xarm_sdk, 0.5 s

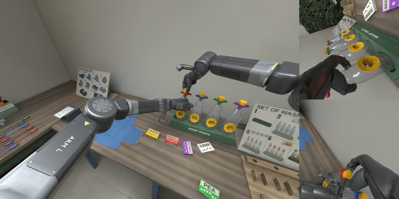R 639 -226 311, -1 0 -100, 100 -2 -1, 22, tips 15 28 124, 24 64 125, 5 65 124, -10 43 56, -22 42 51. L 634 -224 205, 85 -37 -37, 40 92 0, 52, tips 15 -13 125, 23 -81 125, 6 -80 125, -10 -43 56, -22 -41 51. Base. Head 0 36. Camera 83 -3 647, 81 0 -59, 0 -100 0
right.set_servo_cartesian([638.8, -226.2, 311.1, -179.6, 0.0, 88.8])
right.set_gripper_position(194)
right.move_thumb(15.5, 27.6, 124.1)
right.move_index(24.1, 64.2, 125.3)
right.move_middle(5.4, 64.7, 124.3)
right.move_ring(-10.0, 43.0, 56.4)
right.move_little(-21.8, 41.8, 51.4)
left.set_servo_cartesian([633.6, -224.0, 205.1, -179.7, 68.0, 157.0])
left.set_gripper_position(463)
left.move_thumb(14.7, -13.3, 124.6)
left.move_index(23.3, -81.4, 125.3)
left.move_middle(6.1, -79.7, 125.2)
left.move_ring(-10.0, -42.8, 55.8)
left.move_little(-21.8, -41.5, 51.1)
base.move(0.0, 0.0, 0.0)
head.move(0.1, 35.9)

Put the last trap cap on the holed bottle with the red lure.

right.set_servo_cartesian([639.9, -226.4, 310.5, -179.7, 0.3, 28.8])
right.set_gripper_position(66)
right.move_thumb(18.2, 51.6, 116.2)
right.move_index(21.9, 51.4, 121.3)
right.move_middle(5.3, 52.4, 119.1)
right.move_ring(-10.1, 42.7, 56.2)
right.move_little(-21.5, 41.9, 51.4)
left.set_servo_cartesian([634.6, -223.6, 204.8, -179.3, 68.0, 157.4])
left.set_gripper_position(334)
left.move_thumb(18.7, -44.3, 117.6)
left.move_index(22.7, -64.6, 123.3)
left.move_middle(6.2, -63.7, 121.2)
left.move_ring(-10.2, -42.6, 55.8)
left.move_little(-21.1, -40.6, 51.8)
head.move(0.2, 36.0)
